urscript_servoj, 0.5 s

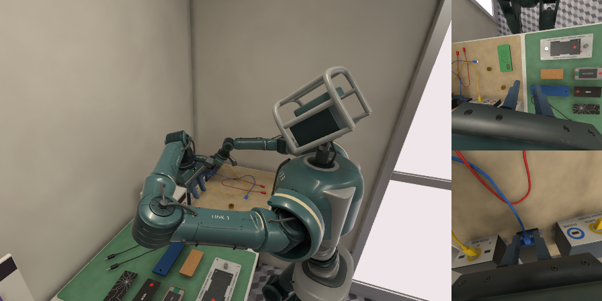R joints 73 44 -79 71 74 -63 13, 631 -296 58, 37 11 -92, -25 97 1, 28. L joints 119 50 -99 109 -52 89 -123, 373 159 287, -18 -25 -95, 2 97 -26, 28. Torso joints 424. Base. Camera -66 693 775, 48 -76 -43, -84 -54 3
servoj([1.2694, 0.7698, -1.3739, 1.2330, 1.3001, -1.0946, 0.2241]) # right
rq_move(191) # right
servoj([2.0696, 0.8786, -1.7330, 1.9050, -0.9130, 1.5514, -2.1532]) # left
rq_move(189) # left
set_torso([0.424])
set_base([0.000, 0.000, 0.0000])

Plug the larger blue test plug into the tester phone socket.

servoj([1.2751, 0.9672, -1.3229, 1.5157, 1.4235, -1.1720, -0.0402]) # right
rq_move(181) # right
set_base([0.000, 0.000, 0.0002])
